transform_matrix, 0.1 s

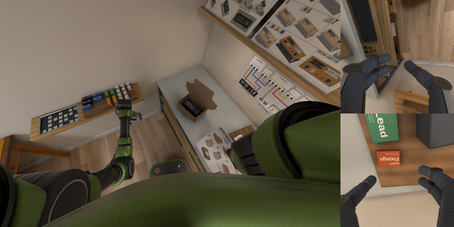R 103 -754 96, 5 -21 -98, 98 19 1, 74, tips 0 -46 145, 12 45 146, -12 45 147. L 515 170 188, 8 -37 -93, -2 93 -37, 23, tips 0 21 146, 12 -19 147, -12 -20 147. Base. Camera 96 -14 995, 46 -8 -89, -18 -98 0
right matrix: -0.188 0.981 0.046 0.103 0.958 0.194 -0.210 -0.754 -0.215 0.005 -0.977 0.096; gripper: 0.074; thumb: 0.000 -0.046 0.145; index: 0.012 0.045 0.146; middle: -0.012 0.045 0.147
left matrix: -0.996 -0.021 0.083 0.515 -0.051 0.928 -0.370 0.170 -0.069 -0.373 -0.925 0.188; gripper: 0.023; thumb: 0.000 0.021 0.146; index: 0.012 -0.019 0.147; middle: -0.012 -0.020 0.147
base: 0.000 0.000 0.000

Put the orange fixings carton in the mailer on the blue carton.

right matrix: -0.120 0.992 0.025 0.085 0.967 0.123 -0.223 -0.754 -0.224 -0.003 -0.975 0.089; thumb: 0.000 -0.045 0.145; index: 0.012 0.044 0.146; middle: -0.012 0.044 0.147
left matrix: -0.996 -0.022 0.083 0.516 -0.051 0.927 -0.371 0.170 -0.069 -0.374 -0.925 0.188; gripper: 0.024; index: 0.012 -0.020 0.147
